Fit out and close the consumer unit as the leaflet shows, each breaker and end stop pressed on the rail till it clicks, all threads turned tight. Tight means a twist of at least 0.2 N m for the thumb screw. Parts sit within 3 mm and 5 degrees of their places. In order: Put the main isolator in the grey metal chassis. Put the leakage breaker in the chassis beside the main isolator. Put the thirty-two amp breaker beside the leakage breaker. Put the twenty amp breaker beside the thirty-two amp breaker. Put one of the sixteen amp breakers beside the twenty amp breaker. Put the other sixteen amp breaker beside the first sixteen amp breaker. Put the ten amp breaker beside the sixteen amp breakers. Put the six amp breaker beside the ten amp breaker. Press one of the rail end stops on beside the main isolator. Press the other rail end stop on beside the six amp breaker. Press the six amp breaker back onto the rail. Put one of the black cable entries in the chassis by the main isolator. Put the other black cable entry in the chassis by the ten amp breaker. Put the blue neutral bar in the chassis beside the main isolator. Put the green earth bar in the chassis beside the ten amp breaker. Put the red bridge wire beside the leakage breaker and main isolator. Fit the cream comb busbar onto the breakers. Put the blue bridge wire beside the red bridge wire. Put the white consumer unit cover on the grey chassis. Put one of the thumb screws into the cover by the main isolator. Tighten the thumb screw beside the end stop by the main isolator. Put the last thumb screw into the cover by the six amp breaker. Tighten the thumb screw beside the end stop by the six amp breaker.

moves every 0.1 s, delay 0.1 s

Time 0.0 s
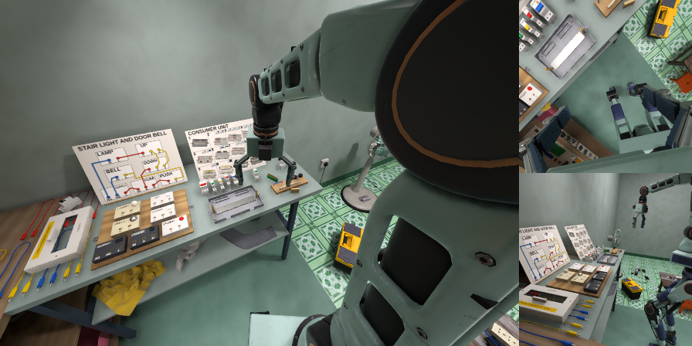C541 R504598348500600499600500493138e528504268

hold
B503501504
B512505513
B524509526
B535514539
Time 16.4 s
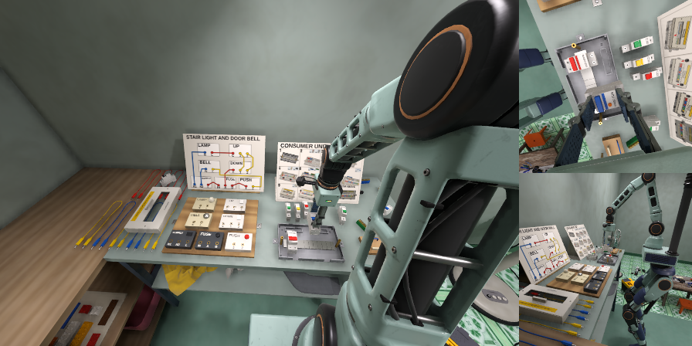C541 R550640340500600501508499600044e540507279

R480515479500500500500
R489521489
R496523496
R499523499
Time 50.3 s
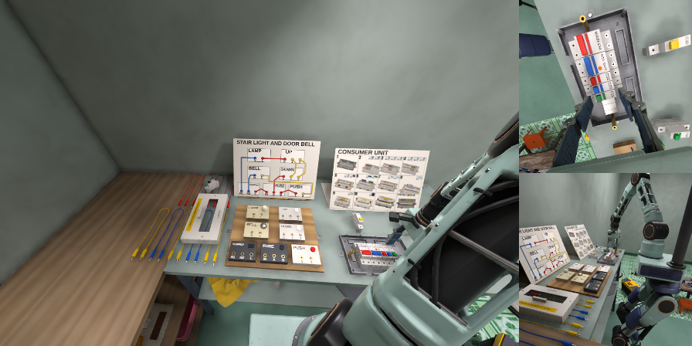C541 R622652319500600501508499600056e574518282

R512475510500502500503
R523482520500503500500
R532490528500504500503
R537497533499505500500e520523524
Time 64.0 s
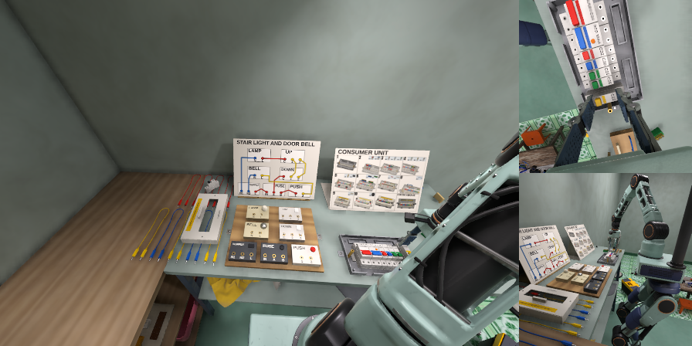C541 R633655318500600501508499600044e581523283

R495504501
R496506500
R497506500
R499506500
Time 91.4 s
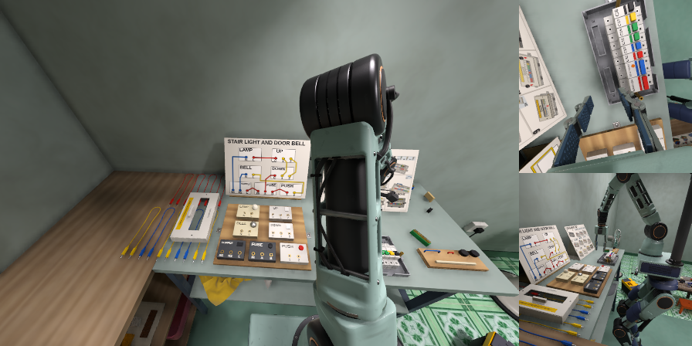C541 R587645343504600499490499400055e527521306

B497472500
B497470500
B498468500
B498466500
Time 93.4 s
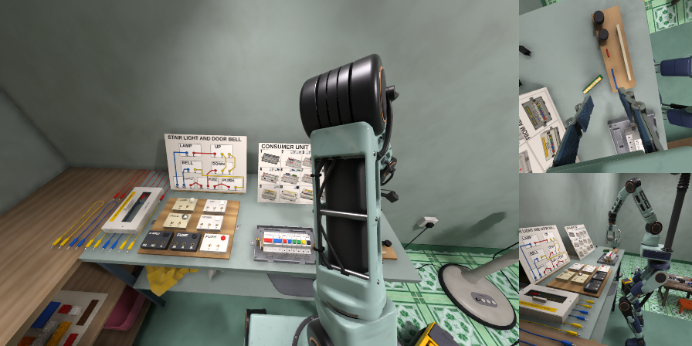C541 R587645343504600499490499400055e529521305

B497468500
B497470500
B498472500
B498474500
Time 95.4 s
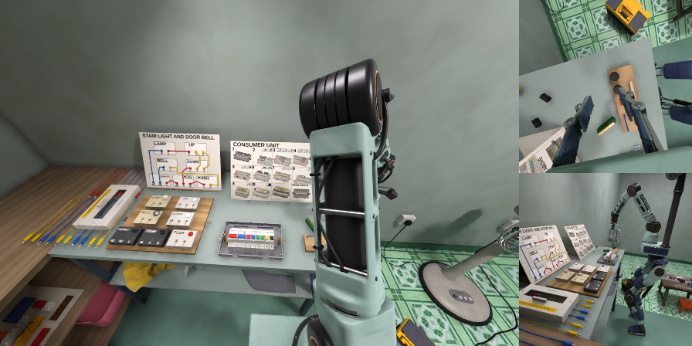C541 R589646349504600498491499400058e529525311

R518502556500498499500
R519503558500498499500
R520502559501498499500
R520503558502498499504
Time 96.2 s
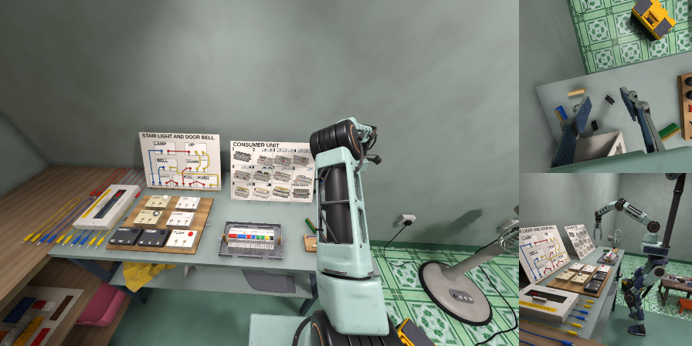C541 R606649396508600497496498400063e546555333

R512519534502500498500
R508515522
R505506511
hold
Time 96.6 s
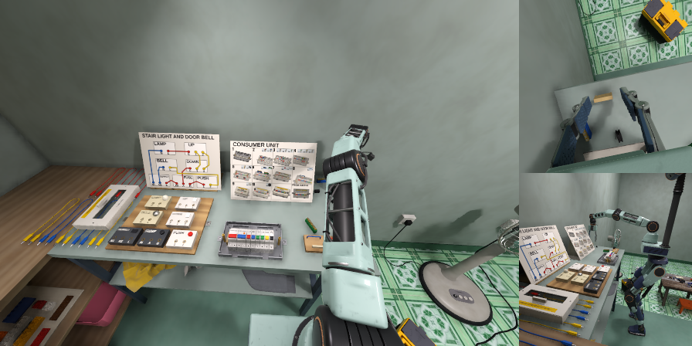C541 R612657411510599498497498400063e560578337

hold
R500500501
hold
hold
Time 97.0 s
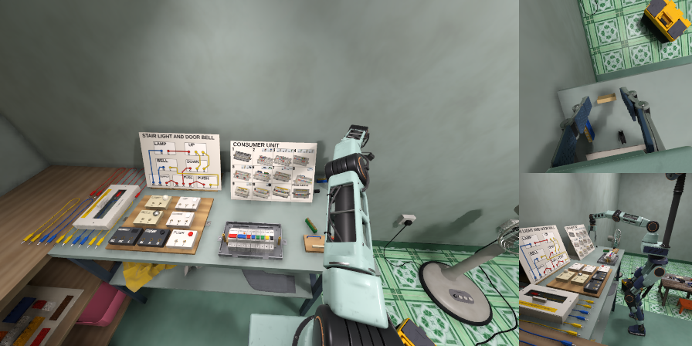C541 R612657411510599499497499400063e560578337

R500502500
R499504500501502500497
R498508500501503500500
R498510500500503500500
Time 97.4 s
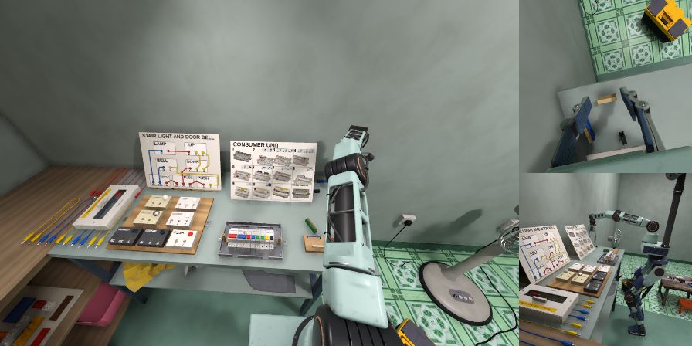C541 R612658411510599500495500400060e559577337

R499513500500503500500
R500513500
R499510500
R499506500
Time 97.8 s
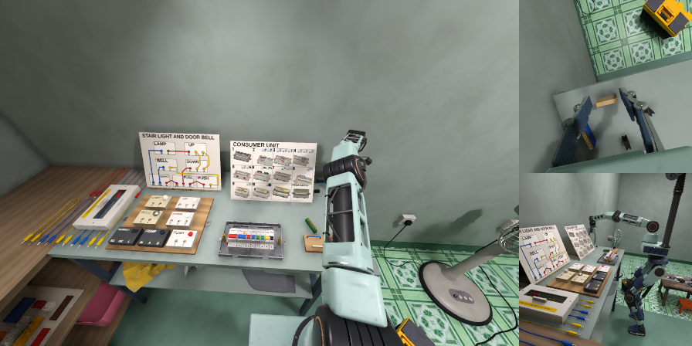C541 R611664411510599499492500400060e559580338

R500503500
hold
hold
R500500500500500499472
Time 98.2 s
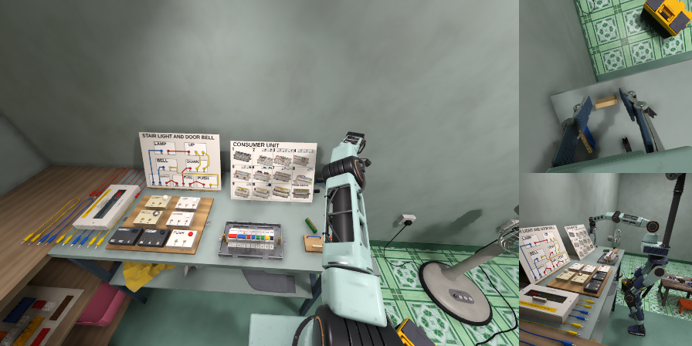C541 R611665411510599500492500400060e559580338

hold
hold
hold
hold
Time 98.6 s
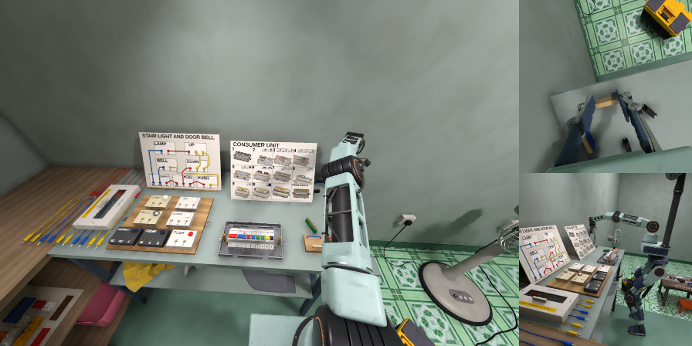C541 R611665411511599500492500400043e558580338

hold
hold
hold
R500497500
R498493499
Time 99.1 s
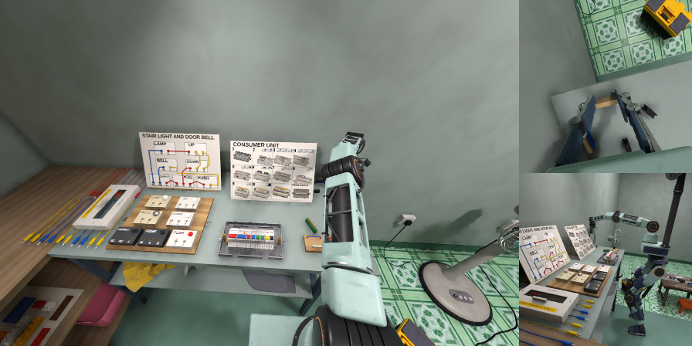C541 R611665411511599500492500400043e558580338

R493485494
R485479487e473468500
R475473479e460456496
R467471472499500500500e456451490
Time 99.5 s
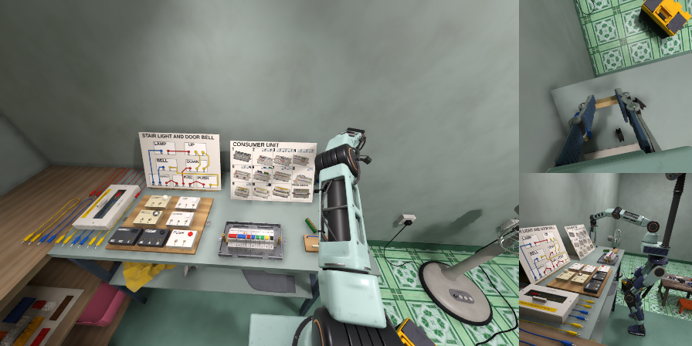C541 R607658407511599500492501400043e552571338

R462473468e456452484
R460478465e458457480
R458486464
R456493463
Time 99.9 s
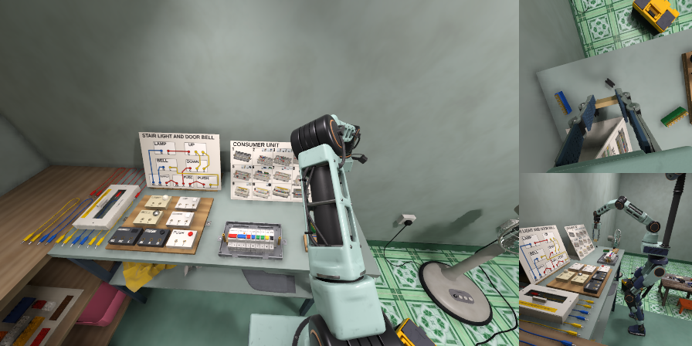C541 R587647392511599501492502400043e528545328

R456498462
R456499462
R455500462
R455500463
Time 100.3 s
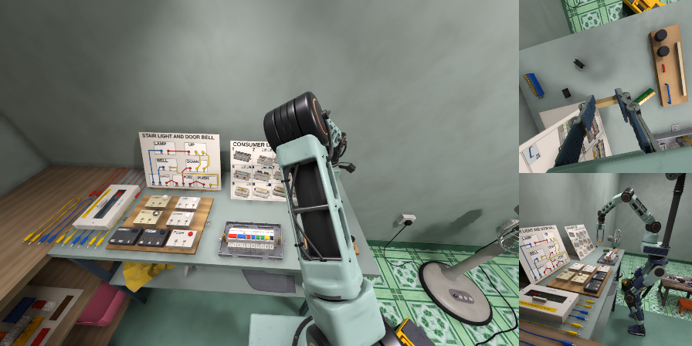C541 R567646375511599500492501400043e513532315

R455500462499500501500
R455500462e477482467
R455500462
R455500463
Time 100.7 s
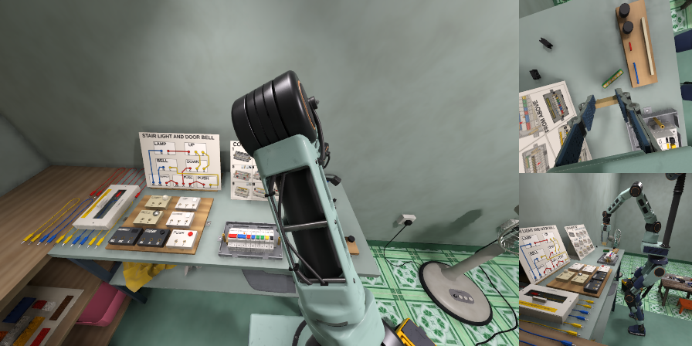C541 R547646359510599500492501400043e503523300

R455500462
R455499463
R458498465
R463498469
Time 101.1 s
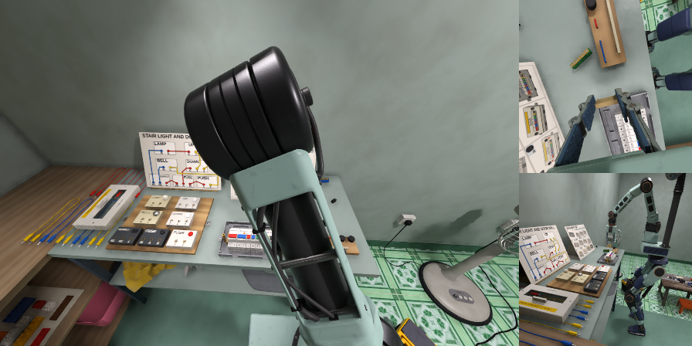C541 R528646342511599500492501400043e497516282

R472499477499500501500
R483500486
R492500494
hold
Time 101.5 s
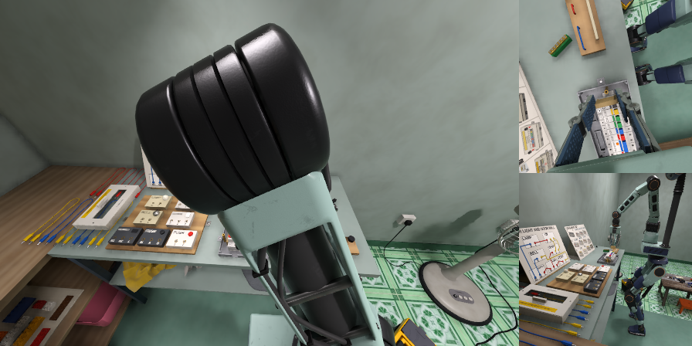C541 R519645335510599499492500400043e496514275

hold
hold
hold
R499503500
R498506501500500499500
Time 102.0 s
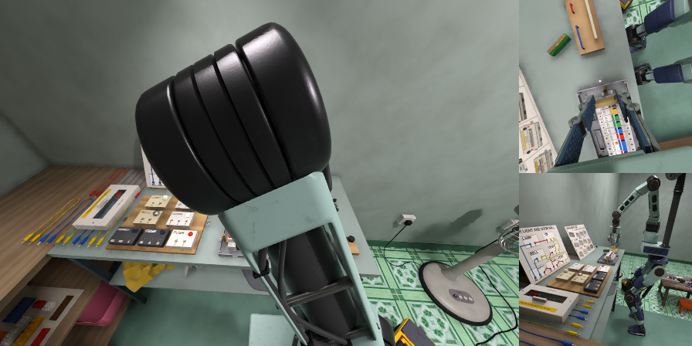C541 R519645335510600499492500400043e496515276

R498512501
R497518501500500499500
R499522500500500499500
R499522500
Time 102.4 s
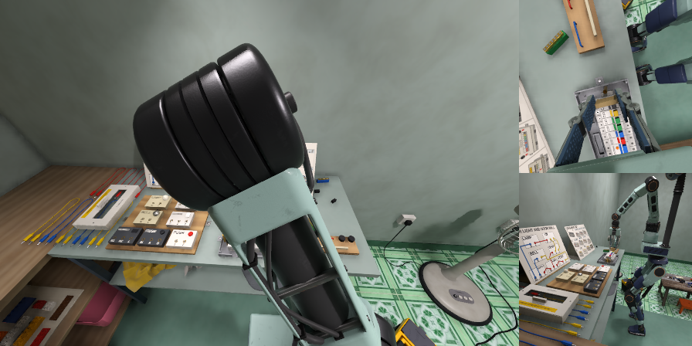C541 R518652336512599499492500400043e491519281

R499519500
R499516500
R499512500
R499509500
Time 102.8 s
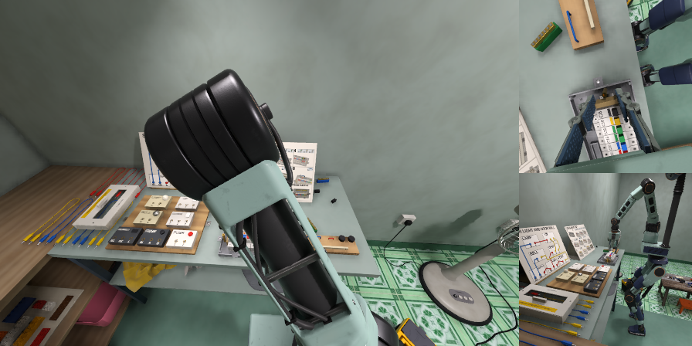C541 R517659336512599499492499400043e490522285

R498508500
R498508500
R498507500
R498507500
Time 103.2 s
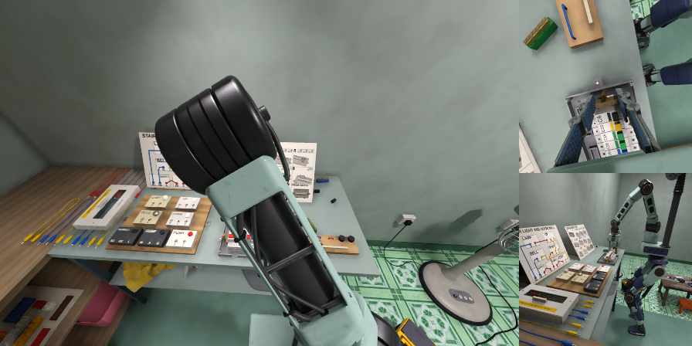C541 R517663336511599499492500400043e490523289

R498508500
R497509500
hold
hold
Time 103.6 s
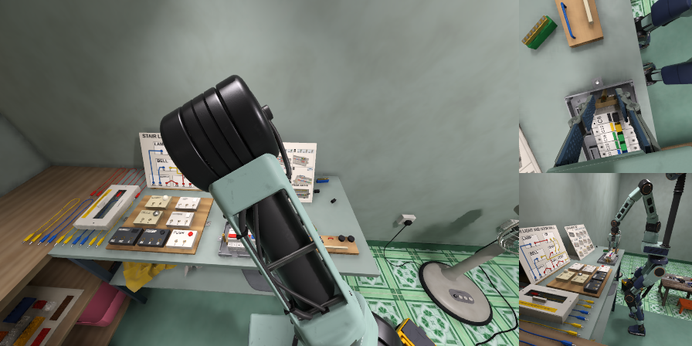C541 R517663336510599499492500400043e490523289

R498509500
R498510500
R498511500
R498511500
R498511500
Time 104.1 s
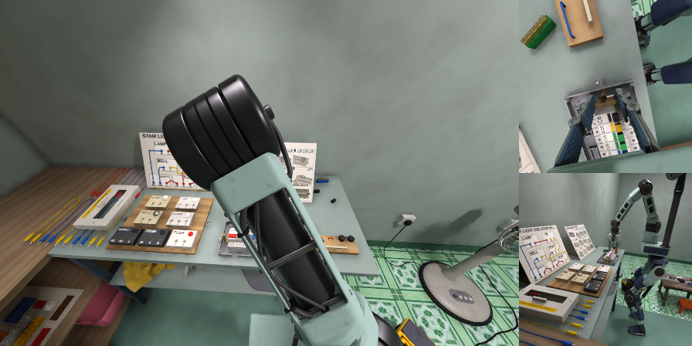C541 R517664336509600499492500400043e490523290

hold
hold
R499506500500500499500
R500502500500500500512
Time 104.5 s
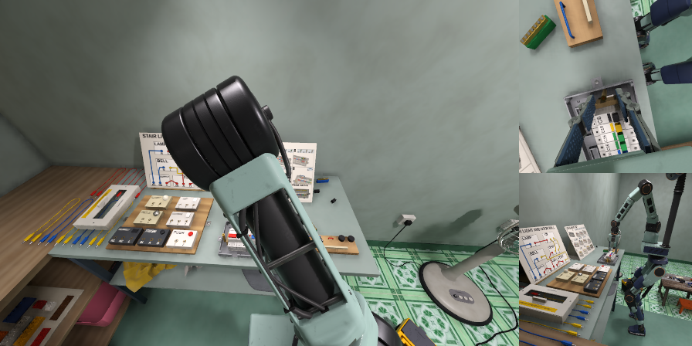C541 R517663336510599499491500400043e490523289

R500501500
R501500500
hold
R500499500
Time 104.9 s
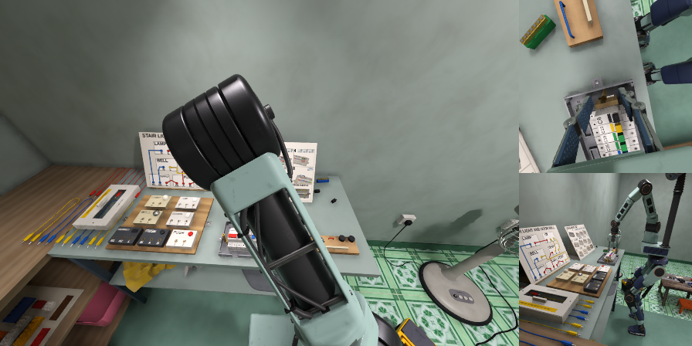C541 R518664336510600499492500400055e491523289

R500496500
R500491500
R503486501500498500500
R508482503500495501500e508491491
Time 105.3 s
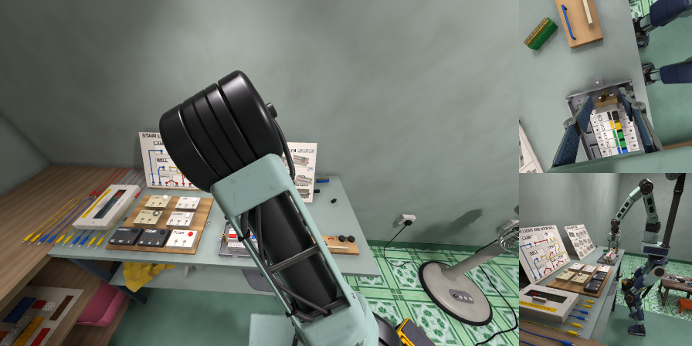C541 R518660336510600499493500400055e492521286

R519483506499489501500
R531485511498482501500
R542488517498476502500
R548489522499472502497
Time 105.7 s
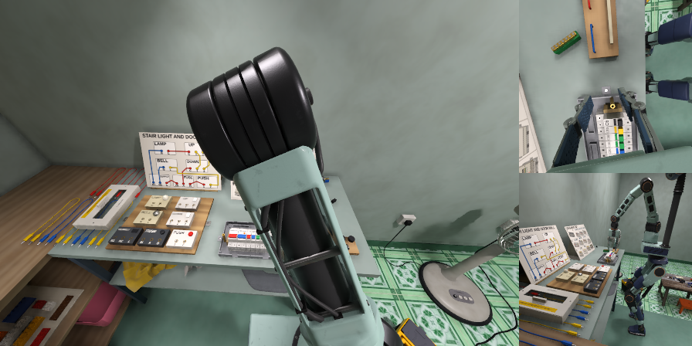C541 R531653340507600499518498402055e502517289

R549491529501470502500
R547494534502469501500
R544497538504470500500
R542498541505470499500
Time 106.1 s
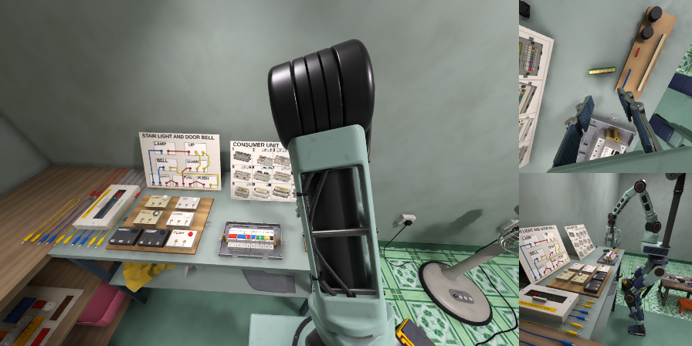C541 R551650355504600505560502420052e518517298

R542498542506470499500
R541499543506471499497
R538502544506474499497
R535505545505476499500e529521526
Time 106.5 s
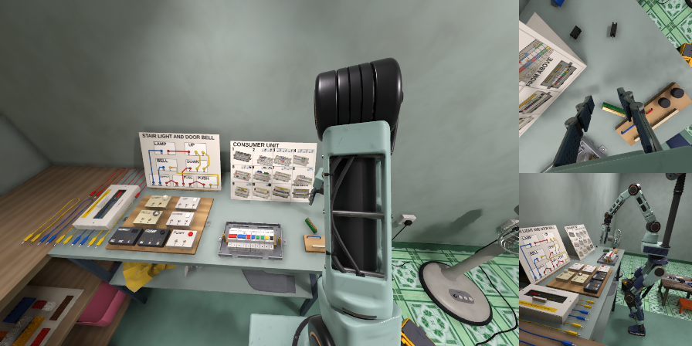C541 R567650371501599512586505449050e530521306

R532509548503479499500
R526512548502482499500
R517513547502482499500
R508513544502482497500
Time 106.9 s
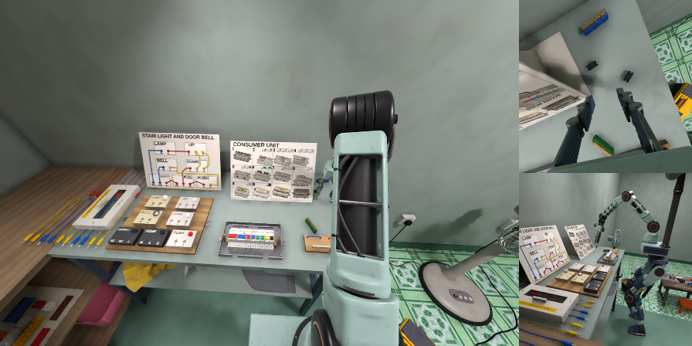C541 R582655394497599515598506482049e545536321

R499512537502484496500
R492510529502487496500
R491507520502491497500
R494504512502495498500
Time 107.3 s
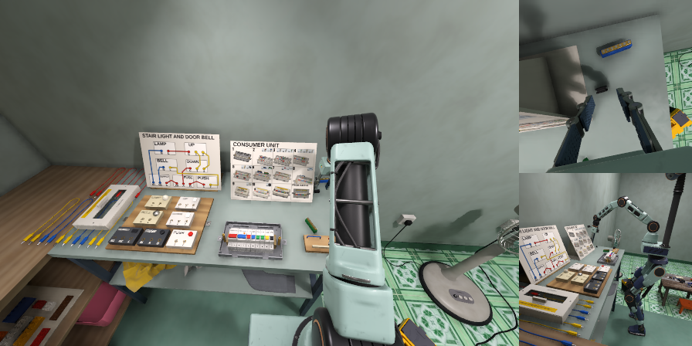C541 R581659407498599516600501503049e547546328

R497502506
hold
hold
hold
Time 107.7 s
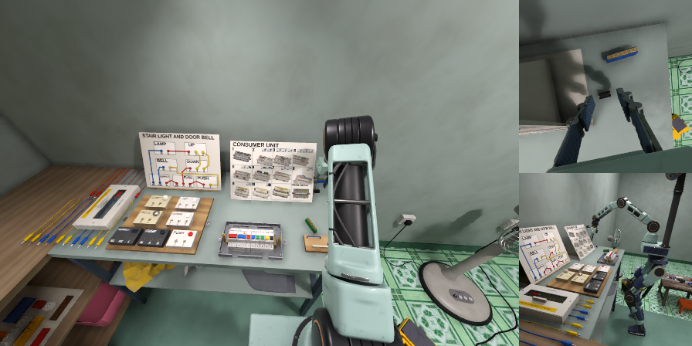C541 R580659409499598518600501504049e546547329

hold
hold
R499500500
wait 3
R499502500500500499494
R498503500500500499486
R498507500
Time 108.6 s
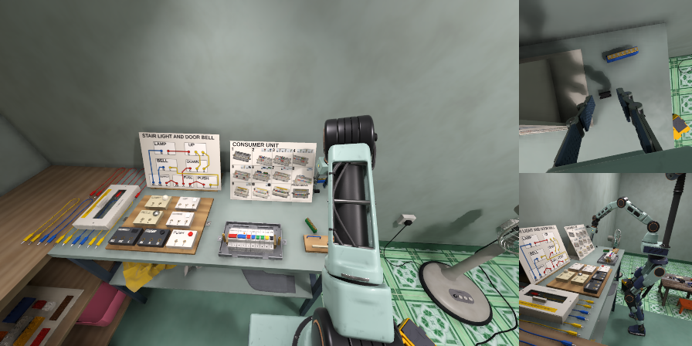C541 R580660409499598518600500504048e546547329

R500509499500500500495
R500511499
R500512500
R500510500
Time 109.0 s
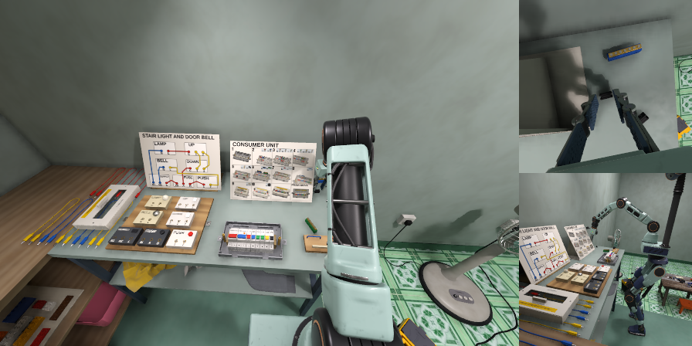C541 R579663408499598517600500504034e546548329

R500506500
hold
R499501500
R500500500500500500482
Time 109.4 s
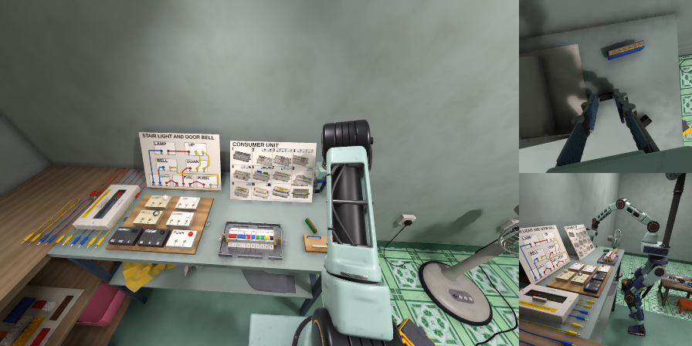C541 R579666408499598518600500504034e547550330

R500500500
hold
hold
hold
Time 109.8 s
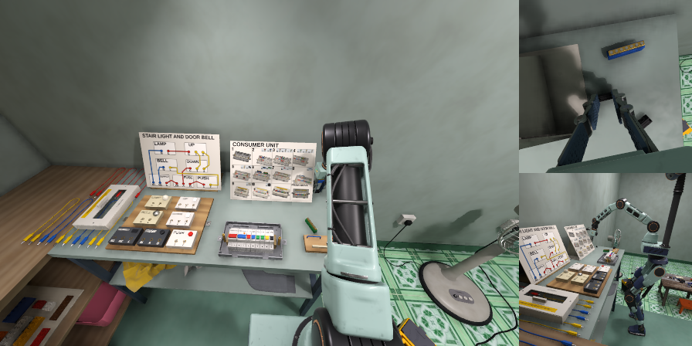C541 R579666408499598518600500504028e546550330

hold
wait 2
R500497500
R500494499
R502489491
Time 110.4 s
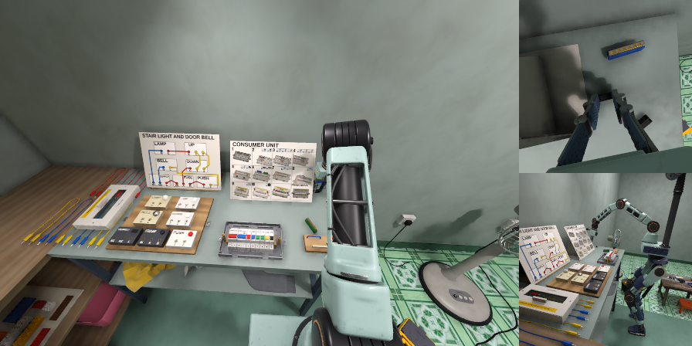C541 R579666408499598518600500504027e546549330

R504485482499501500500
R503483471
R498483462498501500500
R486483460498502500500
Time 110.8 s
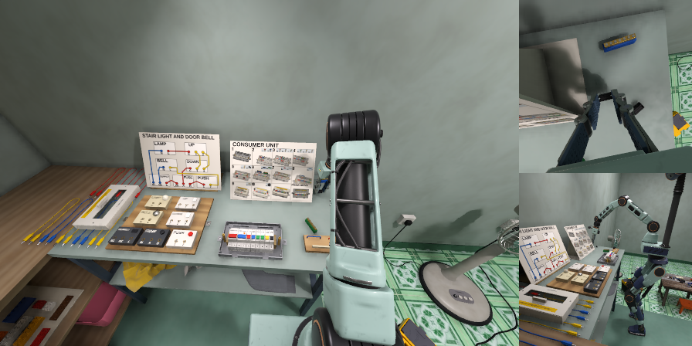C541 R580659399500598517600500503027e545538322

R472482461e477467473
R463483463499502500500
R458483464499503500500
R456483465498502500500
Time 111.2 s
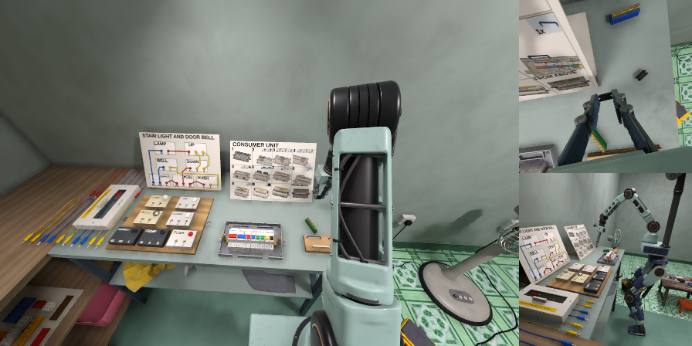C541 R569652384500599517600500501027e538526313

R455483465498502500500
R456483464498502500500
R456484465499502501500
R454485464499502501500
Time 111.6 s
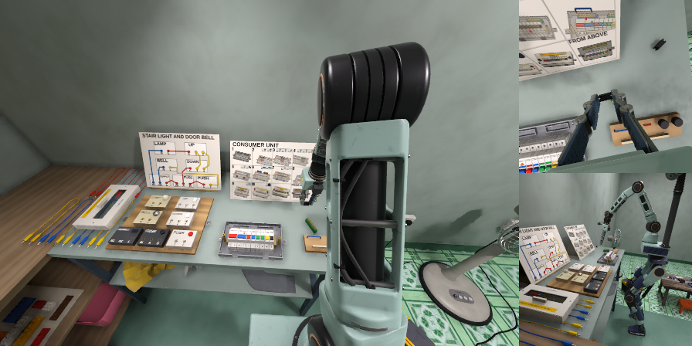C541 R547644366501599516600499497027e526513293

R454487464499502501500
R454487465
R454487465499501501500
R454489465499502501500
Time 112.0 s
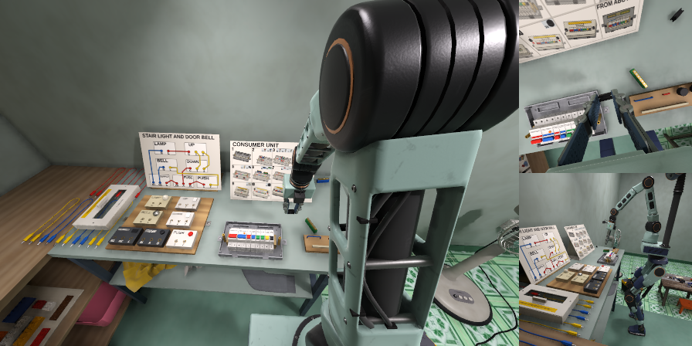C541 R530639353501599516600500495027e523508279

R453492466
R453499469500501501500
R451506472
R449513474
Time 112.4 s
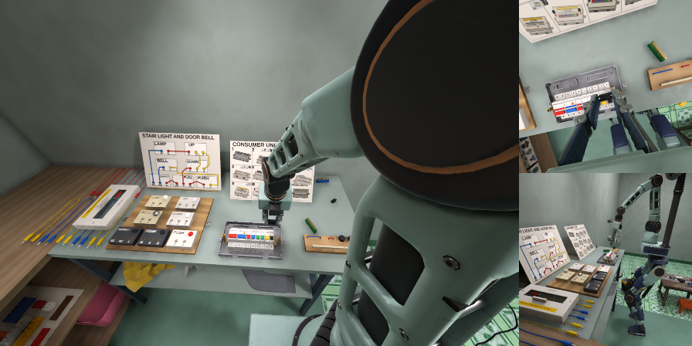C541 R506636337501599517600501492027e524505266

R448518476
R450520478500501501500
R454520479
R465521484500500501500
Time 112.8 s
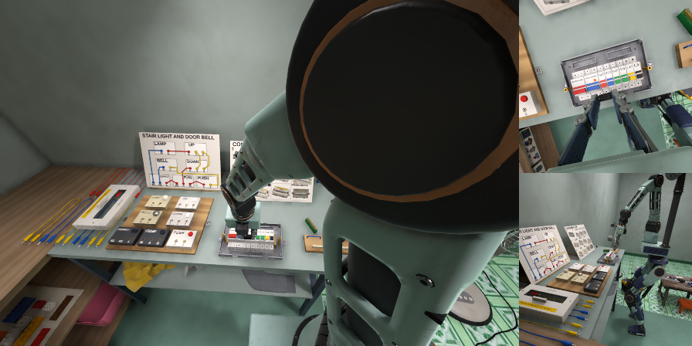C541 R485644327502599517600500491027e512507269

R476524489
R488525494500500501500
R495524498
R499518500
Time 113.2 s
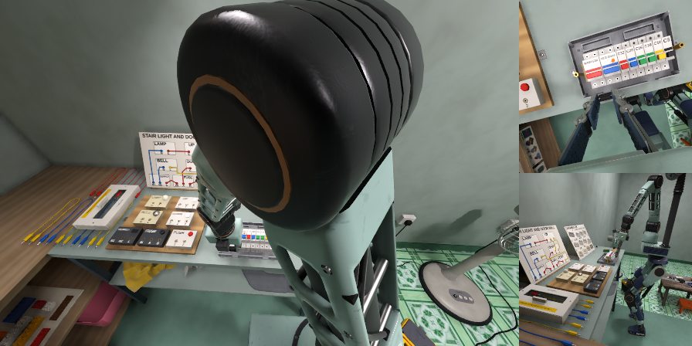C541 R475654323501599517600500491027e500512273

R501511500500500500500
R501505500
hold
hold
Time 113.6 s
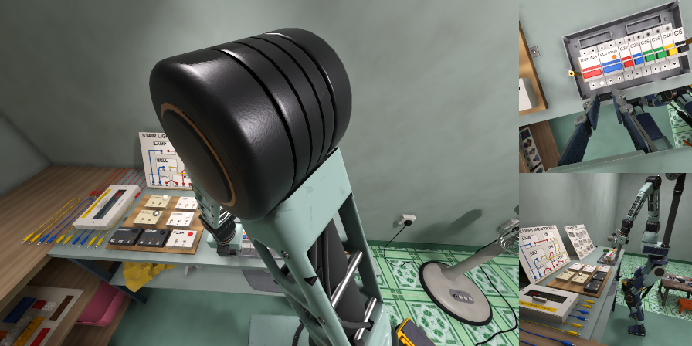C541 R475659323501599517600500491027e498513275

R500500500
hold
R500501500
R501502500
R502503500
R502504500500500499500
R501505500
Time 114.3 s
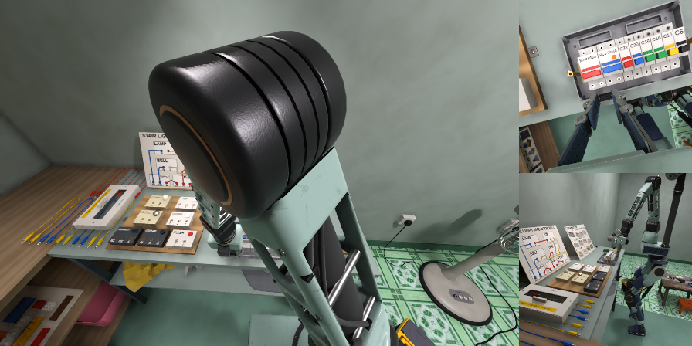C541 R476660323501599517600500491027e497514275

R500506500
R500507500
R500508500
R500509500
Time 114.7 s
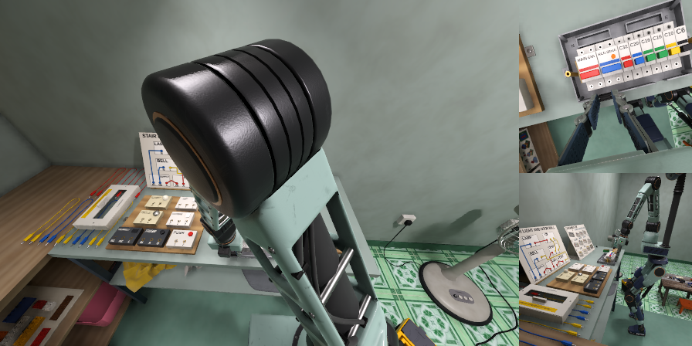C541 R476661323502598517600500491027e496515276

R500510500
hold
hold
hold
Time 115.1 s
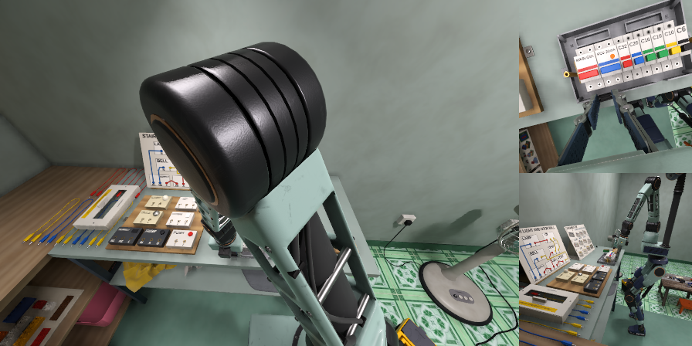C541 R476662323502598518600500491028e495515277

R499503500
R499499500500500500500
R499495500500500500500
R500493500
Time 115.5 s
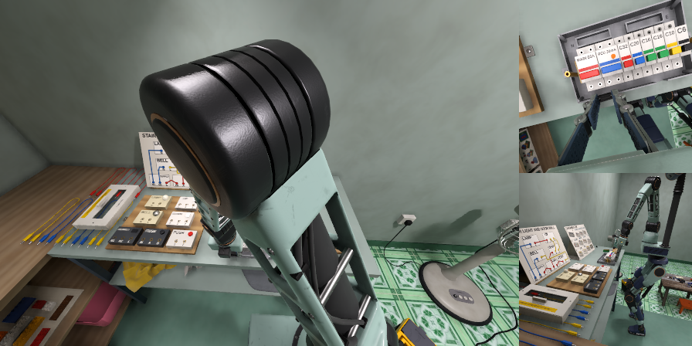C541 R476661323502598517600500491028e496514275

R500494500
R500496500
hold
hold
